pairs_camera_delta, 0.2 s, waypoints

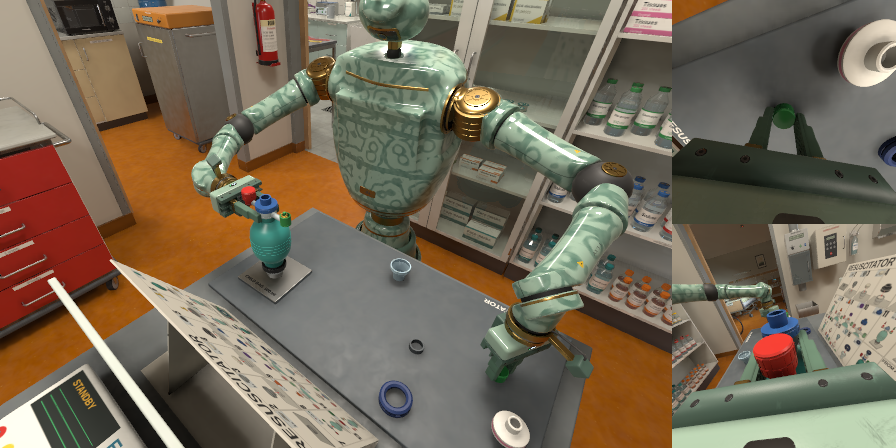R -152 -27 723, 76 41 -50, -64 46 -61, 38. L 308 271 627, -3 80 61, -94 19 -29, 30. Base. Camera 625, 2 -79 -61

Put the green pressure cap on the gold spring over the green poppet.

R: position x=+0 y=+0 z=+0 rotation rx=-0.1 ry=+0.1 rz=-0.1 grip=-5 | L: position x=-8 y=-13 z=-5 rotation rx=+0.0 ry=-0.4 rz=-0.3 grip=-1 | base forward=+0 left=+0 turn_left=+0.0
